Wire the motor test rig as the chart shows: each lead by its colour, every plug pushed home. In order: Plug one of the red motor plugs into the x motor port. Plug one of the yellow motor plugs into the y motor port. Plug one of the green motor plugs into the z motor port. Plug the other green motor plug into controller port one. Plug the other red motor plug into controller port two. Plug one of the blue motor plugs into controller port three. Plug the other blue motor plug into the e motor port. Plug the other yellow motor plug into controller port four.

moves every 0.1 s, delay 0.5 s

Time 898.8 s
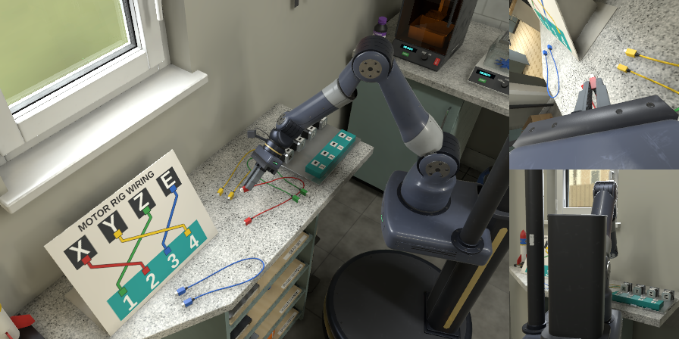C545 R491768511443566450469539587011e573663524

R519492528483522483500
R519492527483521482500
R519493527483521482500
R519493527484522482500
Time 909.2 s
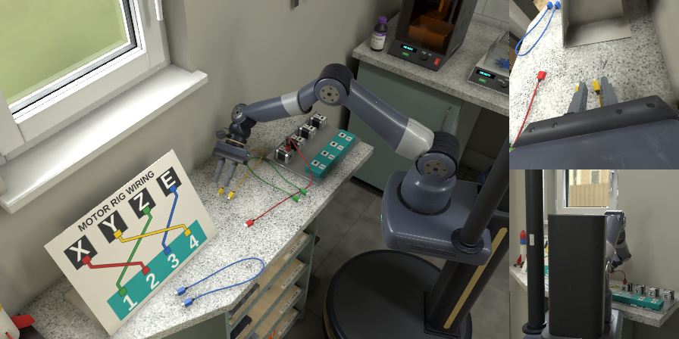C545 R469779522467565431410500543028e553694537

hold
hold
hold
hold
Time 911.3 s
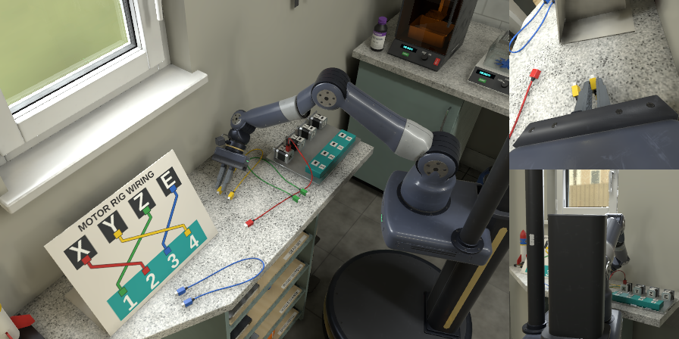C545 R469784521467565431410500543011e552695537

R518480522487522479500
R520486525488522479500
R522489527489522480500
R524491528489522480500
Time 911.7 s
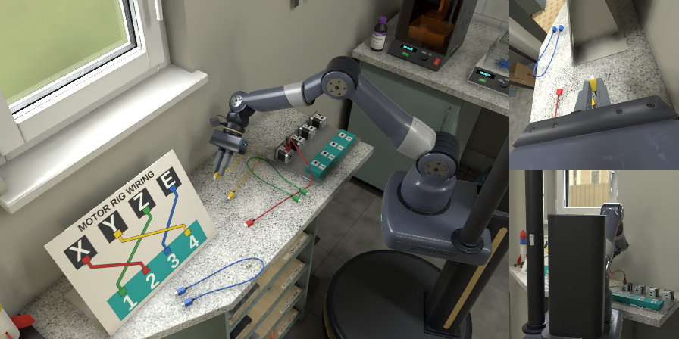C545 R468762519466565432418515555012e557683533

R525494529488522479500
R526495529488522479500
R528496530488523480500
R528496529489523480500
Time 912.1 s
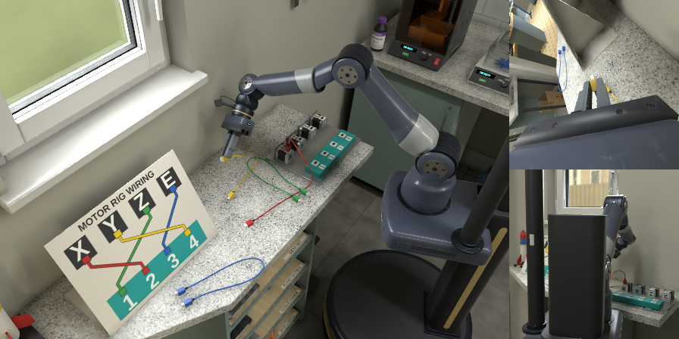C545 R475753528464564432450548572011e565676537

R528497529489523480500
R529497528489522480500
R531498528489523480500
R530498526489523480500
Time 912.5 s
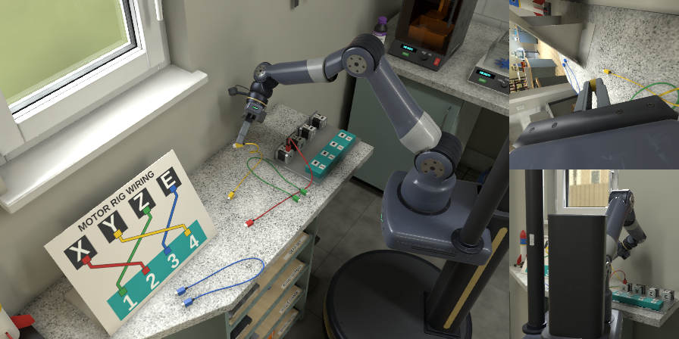C545 R485750541461564434493570571011e572671542

R531498524489523480500
R531498522489523480500
R532498520489523480500
R532499519489523481500
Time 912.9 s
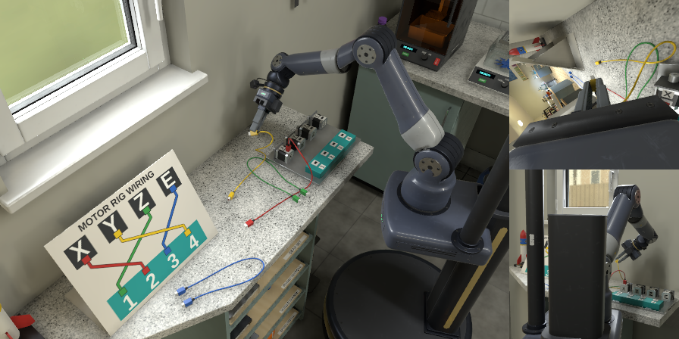C545 R498749554458565437538576553011e579667546

R533500518489523481500
R533502517489523480500
R532505516489523480500
R533510514489524480500
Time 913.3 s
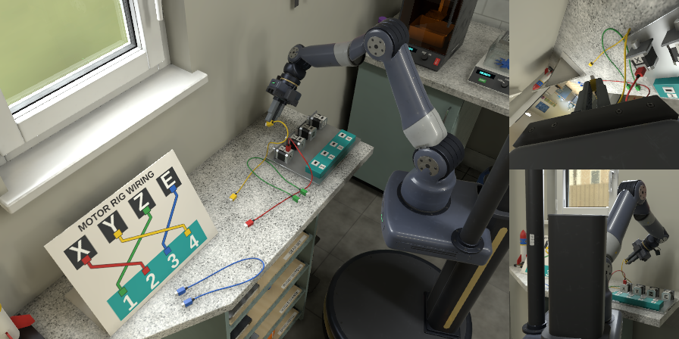C545 R511748565456568441573565521011e587664549

R532516513490524480500
R530524512491521481500
R524533509493517485500
R515530505496511490500
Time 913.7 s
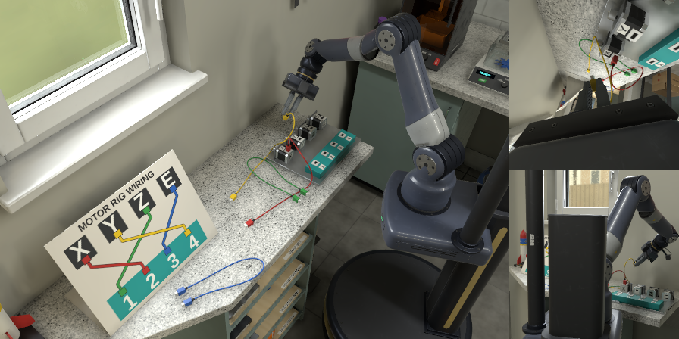C545 R525748573457571444590541483011e594661550

R507519501
R501508500
R500503500
R500501500
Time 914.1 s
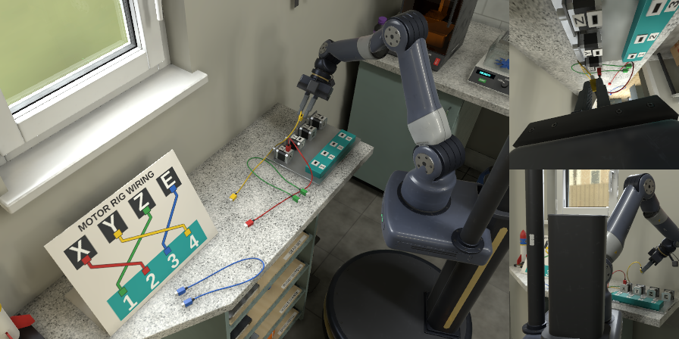C545 R538755578459575447585509448011e599661553

hold
hold
hold
hold
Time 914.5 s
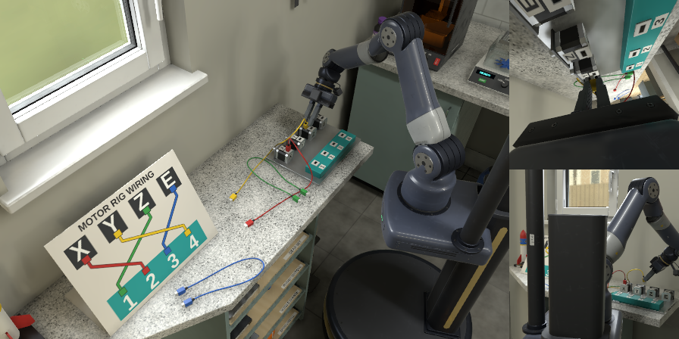C545 R542765580461576448580500439011e598663557

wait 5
R500500498
hold
R501499499
hold
hold
R498500496496500503500
R495501492492500507500
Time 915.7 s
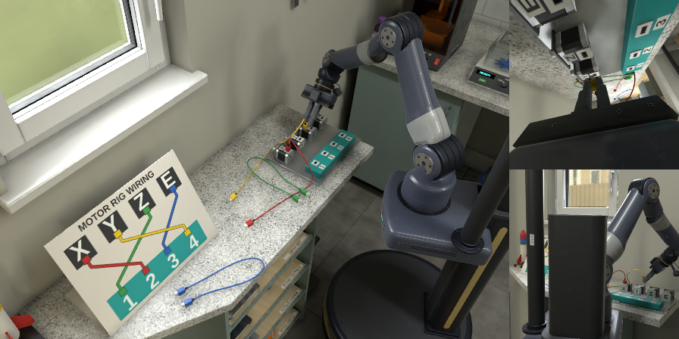C545 R542765580461576449580500440011e598664557

R492502490489500508500
R492504488489500507500
R493505489492500506500
R495505492495500505500
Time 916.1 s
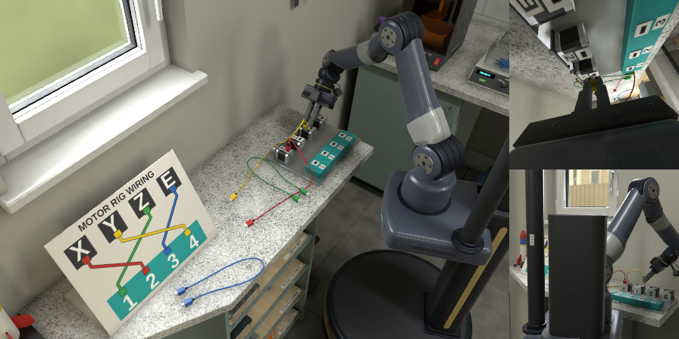C545 R542765580461576448580500440011e598663557

R497505495497500503500
R499505498
R501504499
R501504500
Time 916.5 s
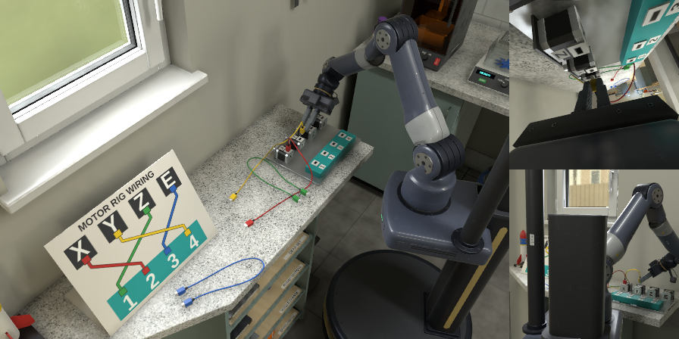C545 R539767575453563438580499440011e596668561

R500505500
R500505500
R500506499501500499500
R501508499
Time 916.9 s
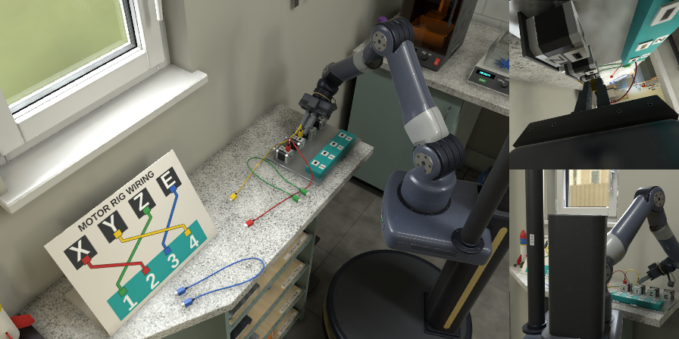C545 R537769574451559435580500440011e595671564

R501512500502500498500
R501513500
R501510500
hold
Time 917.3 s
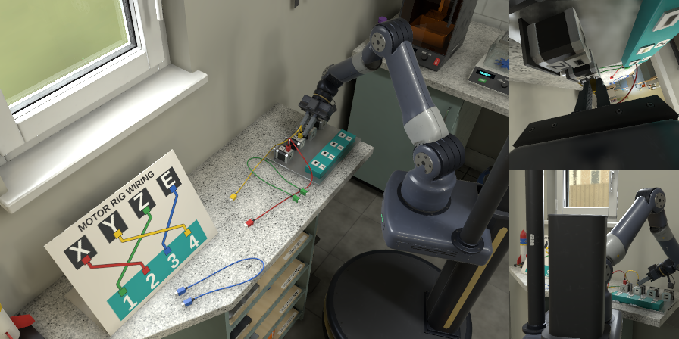C545 R537770574451558435580500440011e594672565

hold
R501509499
R501510499
hold
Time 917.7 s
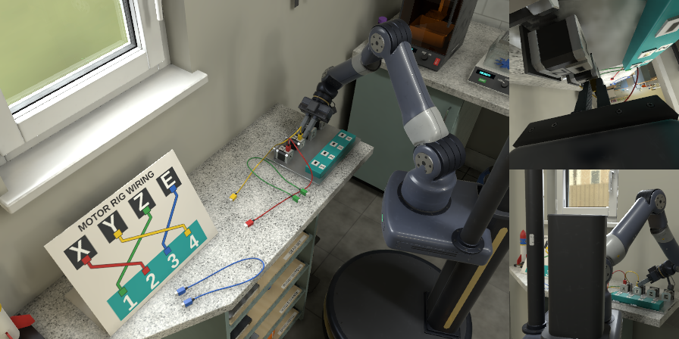C545 R537772574451558435580500440011e594673566

hold
R501506499502500499517
R500502499501500500500
R500501499
R501500499
hold
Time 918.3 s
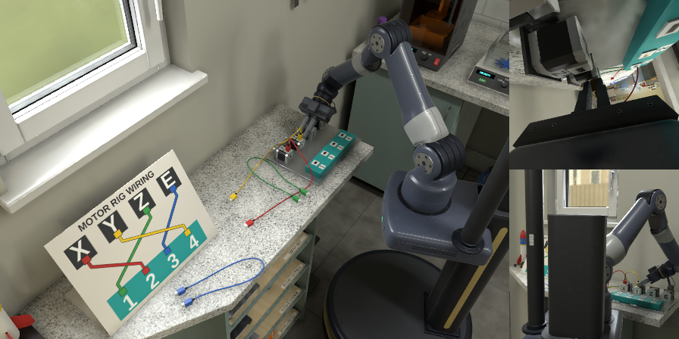C545 R537772574450558435580501440011e594673566

R501498500500500500500
R501497501
R503494503
R506486507
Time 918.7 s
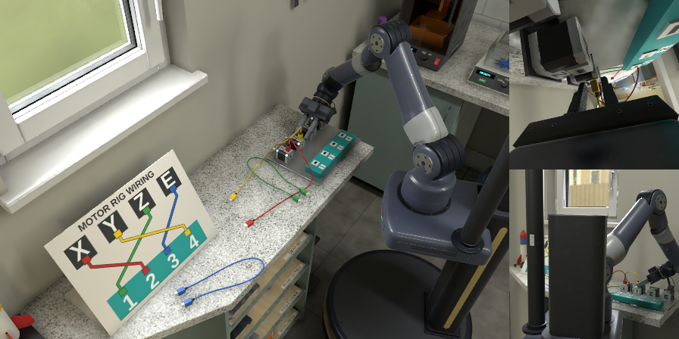C545 R537773574450558435580501440028e594674566

R510477513
R515466520
R519457524500499501500
R518455521501495505500
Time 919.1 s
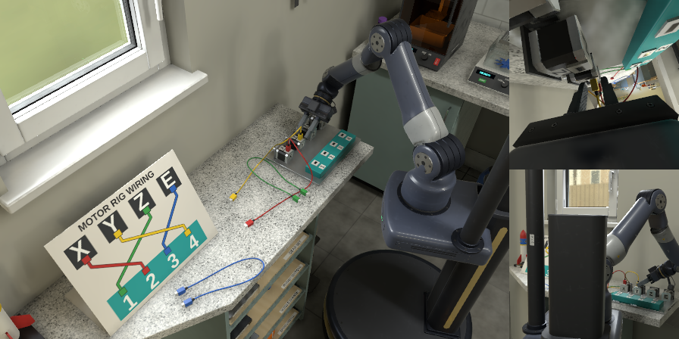C545 R537772574450558435580501440028e594673566

R514461512503491509500
R506472498504485516500
R499483486505480521500
R494490479506478523500
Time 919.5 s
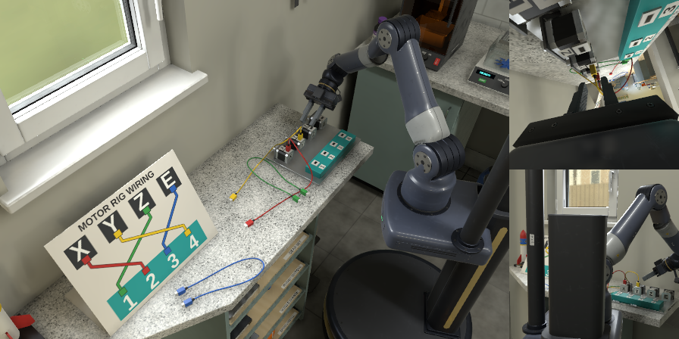C545 R542760581450558435580501440028e599669564

R494492477506478524500
R494493476506478523500
R494494475506478523500
R494496474505478524500
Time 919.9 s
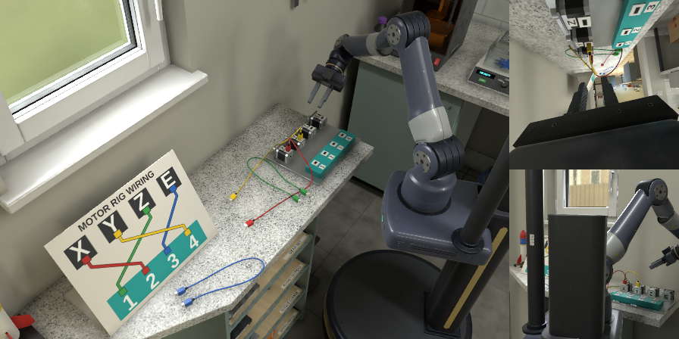C545 R547745584452553430587519454028e604665562

R494497475505479524500
R494497475505479524500
R494497474505479524500
R494498474505479524500
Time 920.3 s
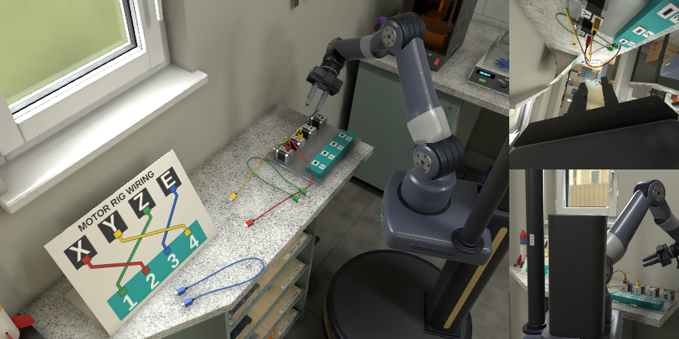C545 R544742574460544420584552487028e601666562

R494498474504478524500
R494498474504479524500
R494499475504479524500
R495499475504479524500
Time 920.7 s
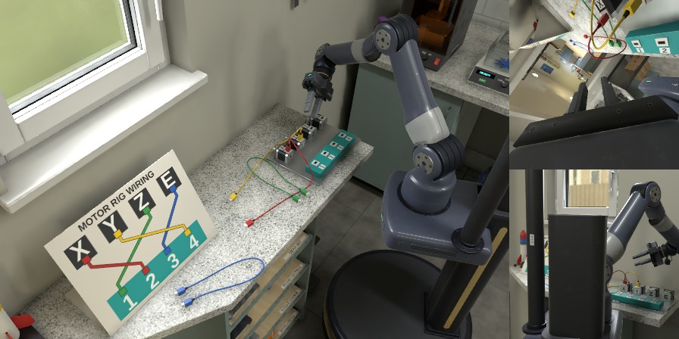C545 R542741565471539413563577513028e595667559

R495501475503479524500
R495501475502479525500
R494501476502479524500
R494501476502478524500
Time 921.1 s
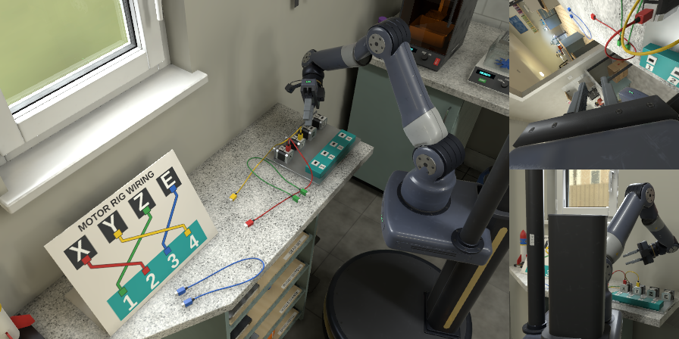C545 R539740552488537408519592534028e589667556

R495502477501477524500
R496503478500477524500
R496504479500477523500
R496505480499477522500
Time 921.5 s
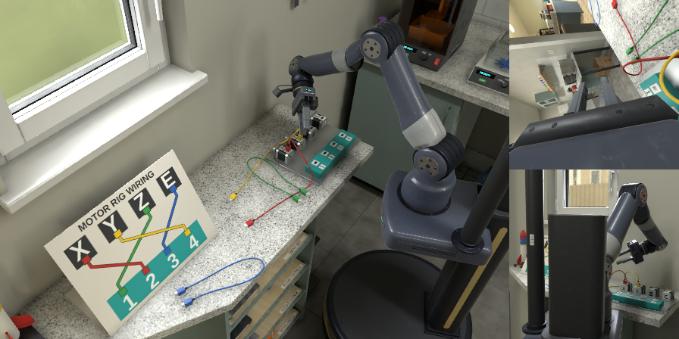C545 R536741543501539408479590538028e584667550

R496506482498476522500
R497507483497476521500
R497509484497475521500
R497512485496474520500
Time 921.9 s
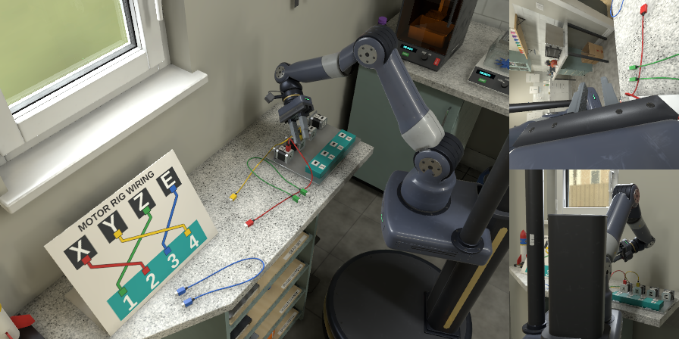C545 R533742532519544412434572522028e579667544

R497515487496474519500
R497519488496473518500
R497523490496473517500
R496531491495472516500
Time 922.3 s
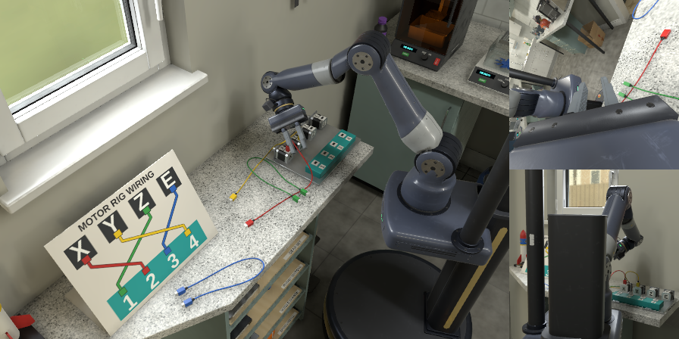C545 R531745524534550420412546491028e573668538

R497536492495473515500
R498535494496479511500
R499528497498487507500
R500518499499494504500
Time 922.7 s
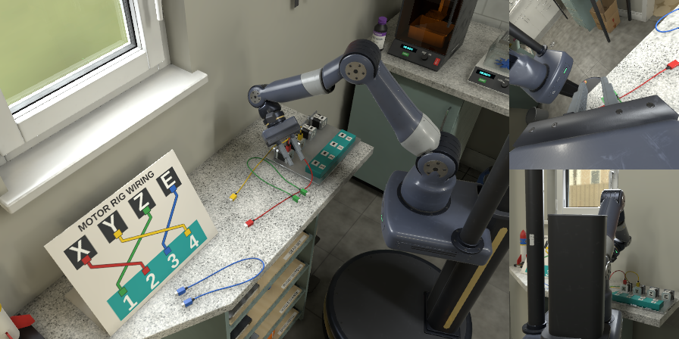C545 R529752518549557434414520454028e567671532

R501508500500499501500
R501503500
hold
hold
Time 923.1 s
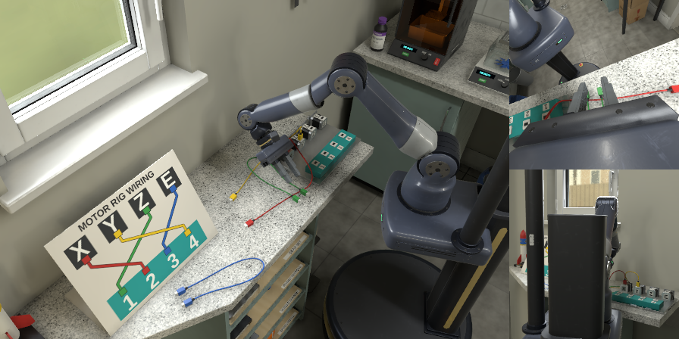C545 R528765515558563447431502427028e559678527

hold
hold
hold
hold
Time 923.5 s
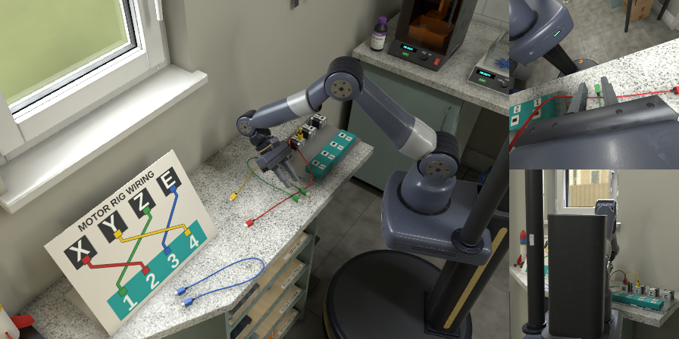C545 R528771515558564450435500424028e557681527

hold
hold
hold
R502499501
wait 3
R502504501500501500500
R503509501500502500500
R504516500500503501500
R504521500500504501500
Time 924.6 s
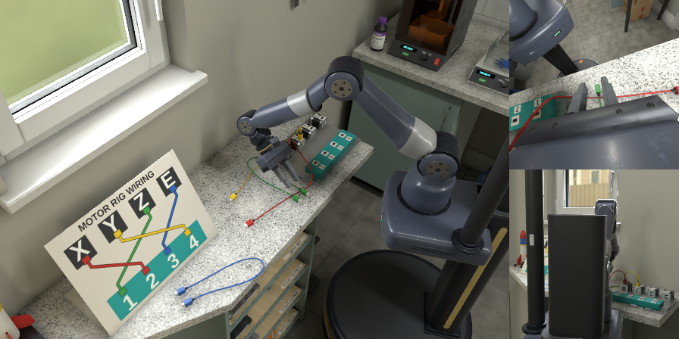C545 R528771515558564450435500424028e557681527

R505523500501504500500
R504521499501503500500
R504516498
R503512499
R503507499
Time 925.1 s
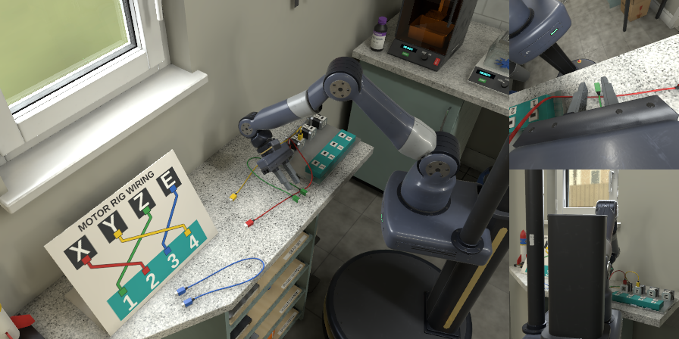C545 R528775515557564448433500426028e557682528

R502503500
hold
hold
hold
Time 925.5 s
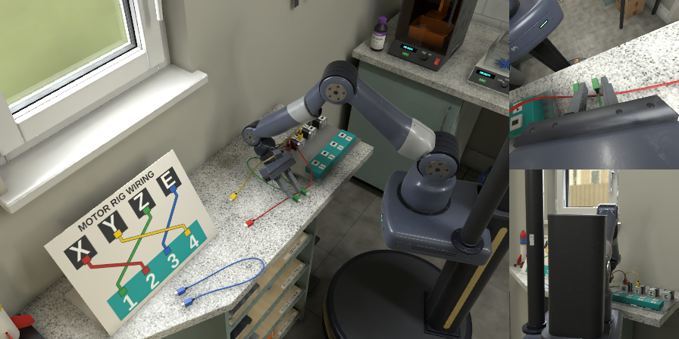C545 R530784515555564446430500429028e554686529

hold
hold
hold
hold
R501500500500500500472
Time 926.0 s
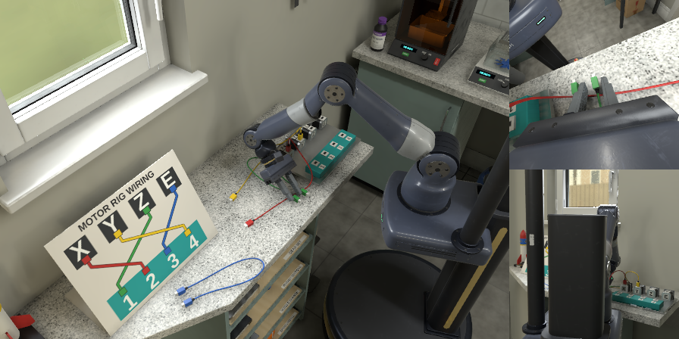C545 R530786515554565446430500429028e554687529

hold
hold
R501499500
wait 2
R501497500
R501494500
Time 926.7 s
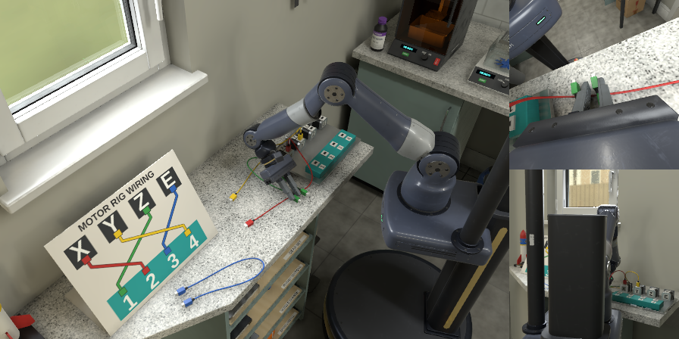C545 R530786515555564446430500429017e554687529

R500486499
R499475498500501500500
R493463494499506499500
R483453488498513496500
R476447488499520492500
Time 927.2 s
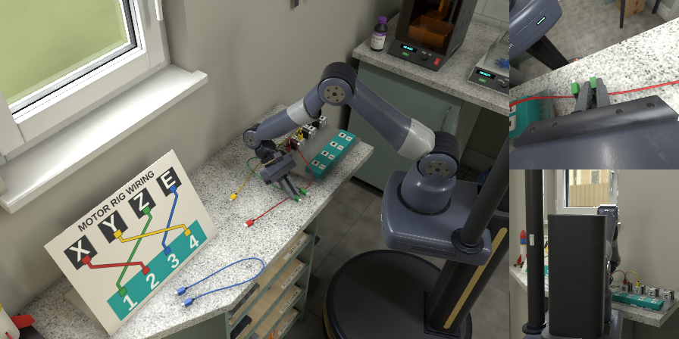C545 R530786515554564446430500429011e554687529

R476447495499525488500
R478453505498528485500
R481462513498529483500
R484471520498528482500
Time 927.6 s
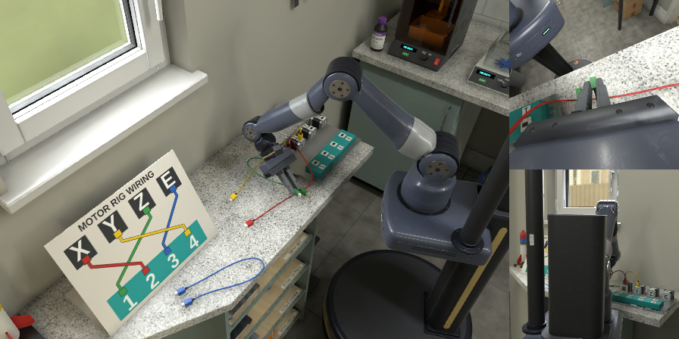C545 R529776513553564444427500432011e557681528

R487479524499527481500
R488485527499527480500
R489489529499526480500
R490492531498525480500
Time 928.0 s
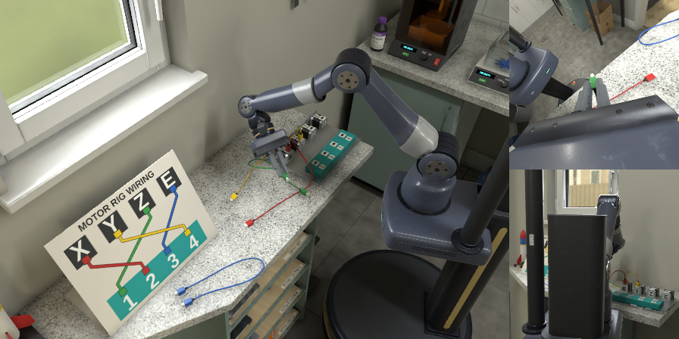C545 R518754511540556428409513460011e562676530

R491495533498525480500
R492496535498526479500
R494497534498525479500
R495499535498524479500
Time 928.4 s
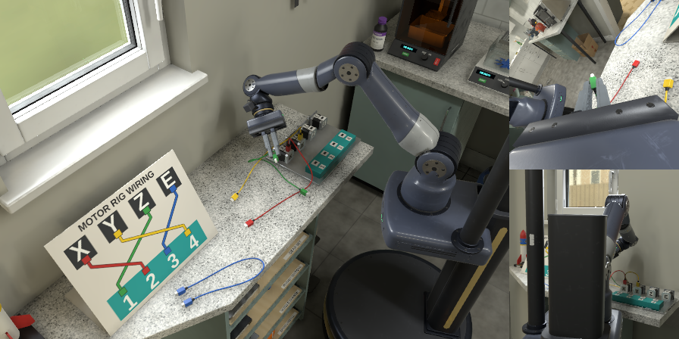C545 R512745521522546414408540498011e565676539

R496500535498523479500
R498500536497524478500
R501500535497524477500
R505500533496523477500
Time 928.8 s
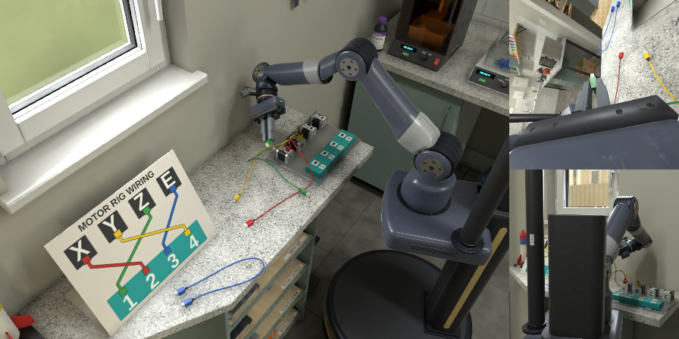C545 R508742536501540408430566528011e569678548

R509499532496522478500
R513498530495522477500
R517498528495522476500
R521498525495521476500
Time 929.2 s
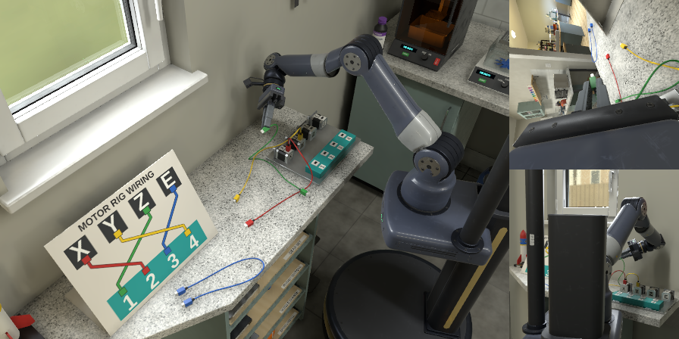C545 R506742551481540410468584544011e573679555

R524498524494521476500
R526499523494521476500
R527499521493521476500
R528500520493521476500
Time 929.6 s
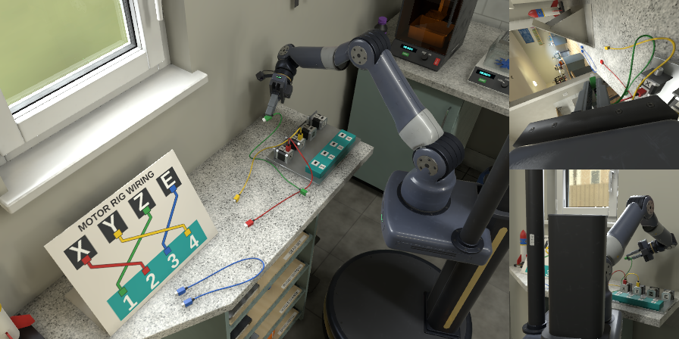C545 R508742564468543416508590543011e580677560

R529502519494521477500
R531504518494521476500
R531506516494521477500
R531510516494522477500
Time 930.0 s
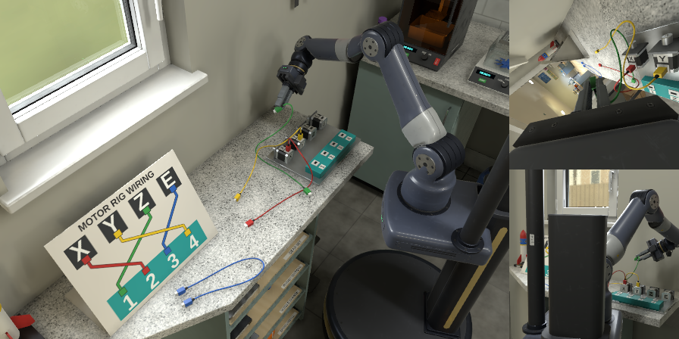C545 R518742576457550425556580522011e588672561

R532515515494522476500
R532521514494521476500
R532529513495522476500
R528533510496519480500
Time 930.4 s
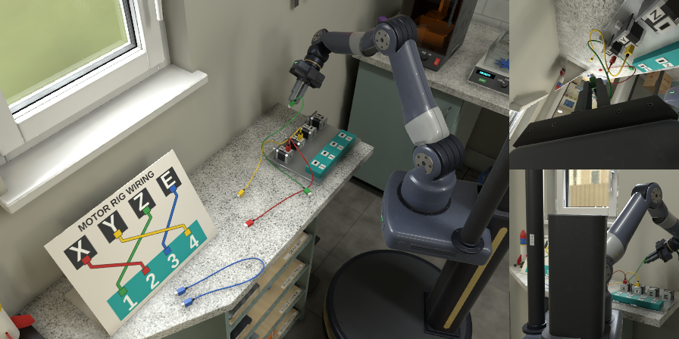C545 R529742584454558433580560496011e596667561

R521533507497514485500
R512526504499508491500
R504515501
R501506499
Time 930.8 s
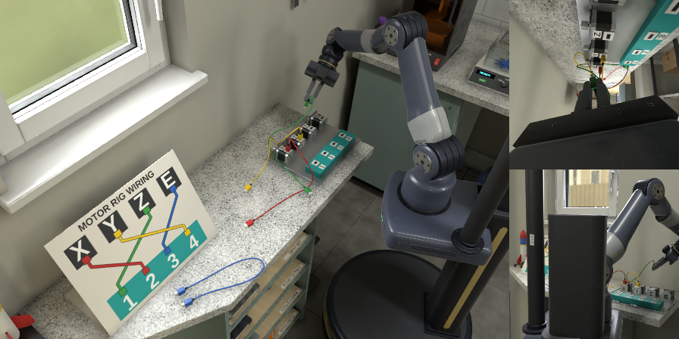C545 R543748591456568441589527463011e602665561

hold
R500500499
hold
hold
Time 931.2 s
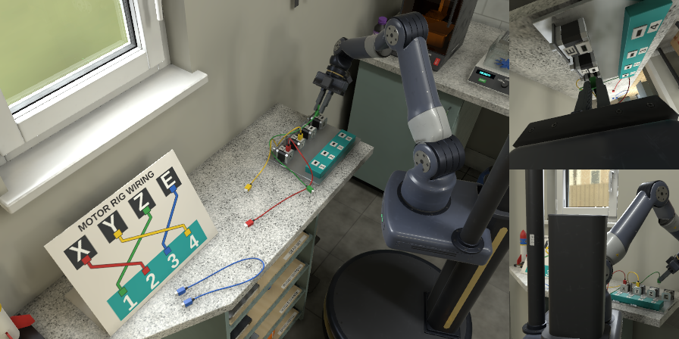C545 R553763595461576448580500440011e603667564

hold
hold
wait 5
R499500499
hold
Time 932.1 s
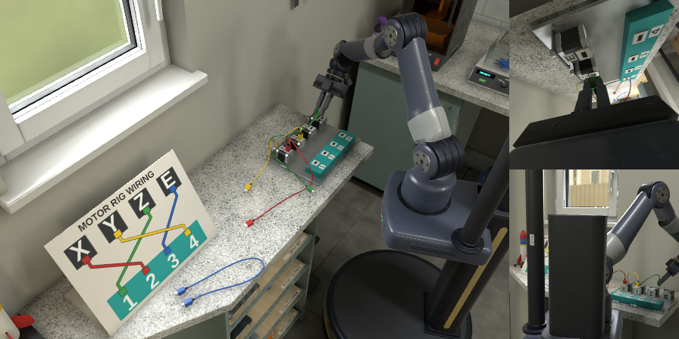C545 R553765595461576448580500440011e603668565

R500499499
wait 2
R494501491501500499500
R489503483502500498500
R488505482
R492506487
R496506493501500500500
R499506498
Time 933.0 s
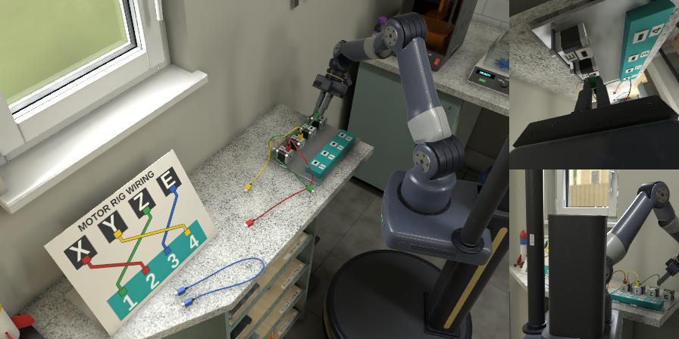C545 R553765595461576448580500440011e603668565

R500506499500500500500
R501507500
R501508500501500499500
R501509499
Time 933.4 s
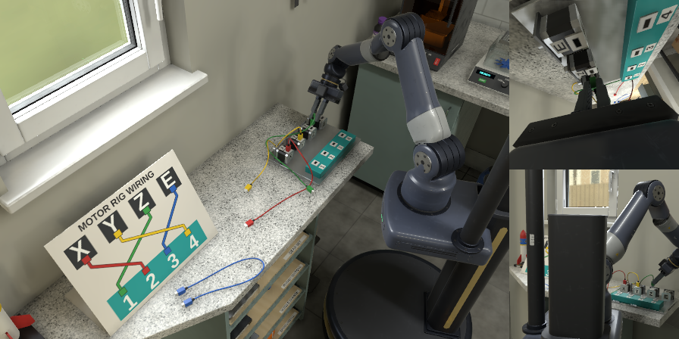C545 R549767589463578449580499440011e600666561

R500512499
R500513499501500498500
R501511499502500498500
hold
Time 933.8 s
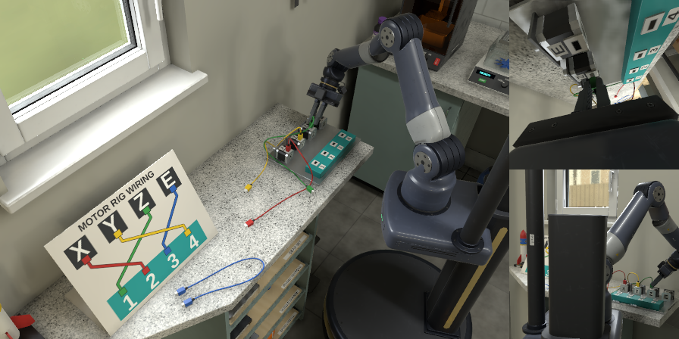C545 R548770588463578450580500440011e599667562

hold
R500506499500500499516
R501502499
R500499499500500500500
